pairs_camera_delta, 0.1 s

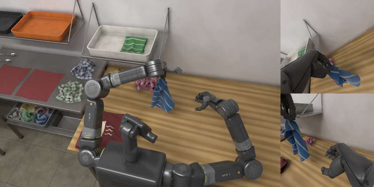R 301 57 1262, -47 42 78, 17 -82 55, 40, tips 15 19 124, 21 74 125, 4 74 125, -12 74 122, -28 76 110. L 118 -85 1242, 12 55 83, -18 83 -53, 0, tips 17 -44 122, 22 -57 126, 4 -55 124, -13 -51 122, -28 -53 109. Base. Camera 1293, -10 -62 -78

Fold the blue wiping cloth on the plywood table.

R: position x=+0 y=+0 z=+0 thumb thumb_x=+0 thumb_y=+0 thumb_z=+0 index index_x=+0 index_y=+0 index_z=+0 middle middle_x=+0 middle_y=-1 middle_z=+0 ring ring_x=+0 ring_y=-1 ring_z=+0 little little_x=+0 little_y=+0 little_z=+0 | L: position x=+0 y=+0 z=+0 thumb thumb_x=+0 thumb_y=-14 thumb_z=-6 index index_x=-2 index_y=+12 index_z=-5 middle middle_x=+0 middle_y=+4 middle_z=-2 ring ring_x=+0 ring_y=-1 ring_z=+0 little little_x=+0 little_y=+0 little_z=+0 | base forward=+0 left=+0 turn_left=+0.0
